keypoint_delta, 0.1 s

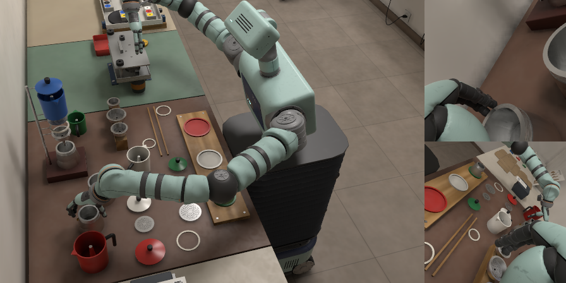R -233 919 1423, 0 100 0, 20 0 -98, 81, tips 13 -10 103, 18 89 104, 3 90 105. L -321 1110 800, 0 100 0, 100 0 -7, 77, tips 13 6 105, 18 -84 106, 3 -84 105. Base. Camera 1177, 3 70 71, 100 -4 0

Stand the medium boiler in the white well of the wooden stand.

R500500500t500500500 L499500501493499500507499499t500496500i500504500m500504500 B500500500
